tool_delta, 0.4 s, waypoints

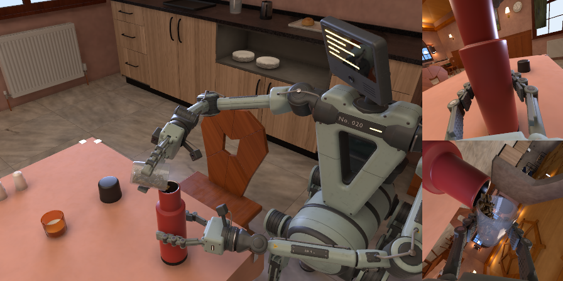R -149 509 643, -33 16 -93, 24 -94 -25, 58. L -111 684 660, -96 0 27, 27 0 96, 71. Camera 803, 0 53 85, 100 -1 0

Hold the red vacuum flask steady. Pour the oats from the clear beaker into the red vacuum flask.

R502502498497498492492 L500500500500500500487
